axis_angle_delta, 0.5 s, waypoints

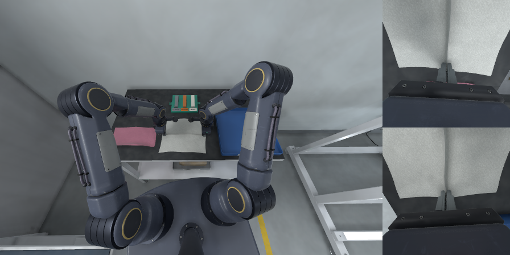R 445 -166 774, 0 0 -100, 98 -17 0, 2. L 492 87 774, 1 0 -100, -98 17 -1, 2. Base. Camera 43 -12 1474, 55 -9 -83, -17 -99 0

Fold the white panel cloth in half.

right position: -1.5 0.2 3.7; rotation: -0.87 0.46 -0.19 0.2; gripper: 0.1
left position: -1.5 0.3 3.7; rotation: 0.31 0.95 -0.08 0.3; gripper: 0.1
base: 0.0 0.0 0.0
